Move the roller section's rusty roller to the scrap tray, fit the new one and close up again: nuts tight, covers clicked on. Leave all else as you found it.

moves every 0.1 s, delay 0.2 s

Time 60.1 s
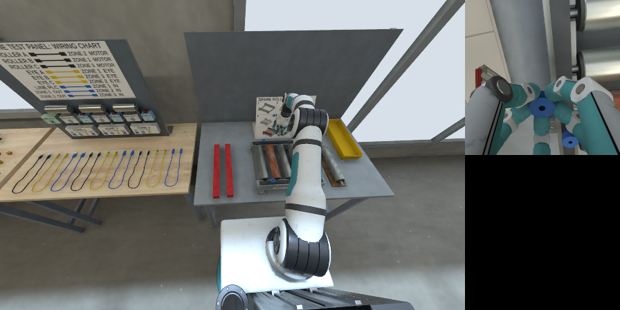C553 R573686433501600500412501452021t500482647i517495646m510515647r488515647l482494647e558586340

R439499494500529500500
R442499488500529501500
R447500477500530501500
R454500464500530500500
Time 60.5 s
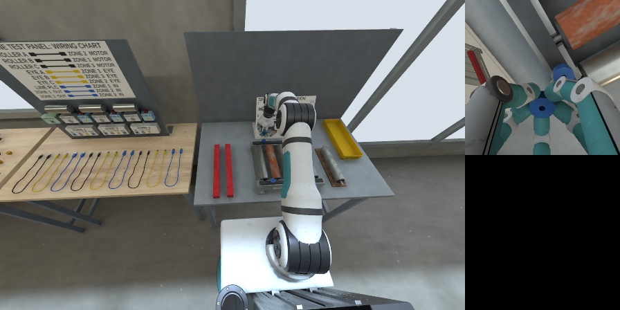C553 R544687430500600500400500499021t500482646i517495646m511515647r488515647l482494647e543578338

R463500453500530500500
R471501447500530501500
R474501445500530501500
R474501445500529501500
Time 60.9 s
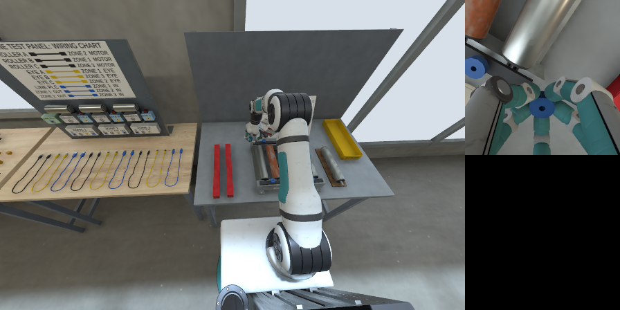C553 R528687414501600500407501537021t500482646i517495646m511515647r488515647l482494647e537568332

R474502445499529501500
R476509448499530500500
R480523456499530500500
R486535469500528501500
